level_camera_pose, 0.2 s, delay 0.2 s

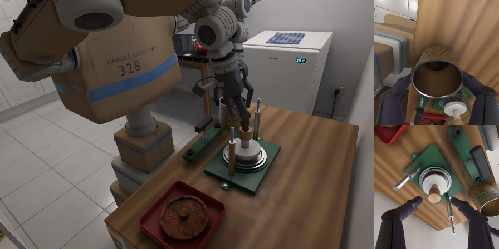R 107 308 482, 24 97 6, -24 0 97, 57, tips 0 -37 146, 0 37 147. L 129 374 692, -7 98 -20, 95 0 -31, 89, tips 0 55 146, 0 -51 147. Base. Camera 459, -5 54 84, 100 9 0
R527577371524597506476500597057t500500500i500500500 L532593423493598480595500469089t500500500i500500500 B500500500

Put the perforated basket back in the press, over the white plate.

R511573372519598510453500588058 L532587423493598480595500469074t500468497i500546491
